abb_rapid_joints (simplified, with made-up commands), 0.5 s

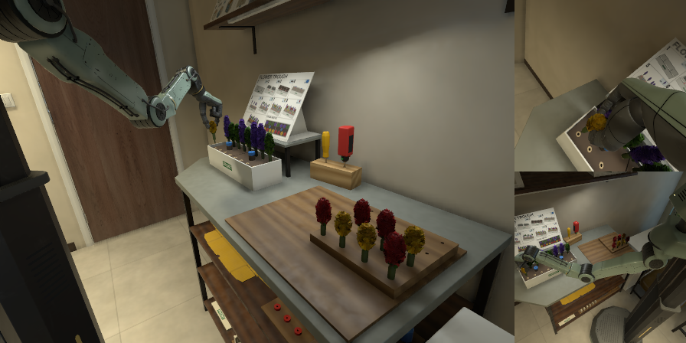R joints -4 47 67 -16 -80 24, 849 9 208, -1 -1 -100, 92 -39 0, 21, tips 20 28 149, 20 82 150, 8 54 76, -14 52 67. Torso joints 693. Base. Camera -368 -574 446, 89 27 -35, 27 -96 -8
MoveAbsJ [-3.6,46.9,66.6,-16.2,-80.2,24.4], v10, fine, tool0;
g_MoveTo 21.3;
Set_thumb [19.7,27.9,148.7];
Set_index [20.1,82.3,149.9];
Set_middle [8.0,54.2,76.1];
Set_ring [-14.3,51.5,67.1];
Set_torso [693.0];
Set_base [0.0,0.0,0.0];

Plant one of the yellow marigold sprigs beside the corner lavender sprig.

MoveAbsJ [-3.4,45.8,66.8,-16.0,-78.9,24.6], v30, fine, tool0;
g_MoveTo 6.1;
Set_thumb [20.6,40.4,145.5];
Set_index [21.9,69.2,146.9];
Set_middle [8.0,53.5,75.8];
Set_ring [-13.8,51.1,67.3];
